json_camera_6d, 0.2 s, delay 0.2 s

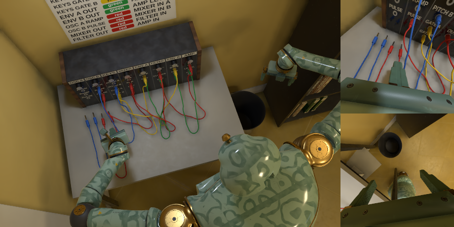R 476 -150 1427, 6 36 93, 97 20 -14, 110. L -261 79 1430, -28 -40 87, 90 -43 10, 0. Base. Camera 2227, -6 -36 -93
{"right": {"position": [0.476, -0.150, 1.427], "rotation": [0.241, -0.911, 0.334, 0.968, 0.203, -0.144], "gripper": 0.110}, "left": {"position": [-0.261, 0.079, 1.430], "rotation": [-0.335, -0.811, -0.480, 0.898, -0.429, 0.098], "gripper": 0.000}, "base": [0.000, 0.000, 0.000]}

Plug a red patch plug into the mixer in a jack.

{"right": {"position": [0.476, -0.150, 1.427], "rotation": [0.241, -0.911, 0.335, 0.968, 0.203, -0.144], "gripper": 0.110}, "left": {"position": [-0.279, 0.054, 1.477], "rotation": [-0.334, -0.811, -0.480, 0.898, -0.428, 0.098], "gripper": 0.000}, "base": [0.000, 0.000, 0.000]}
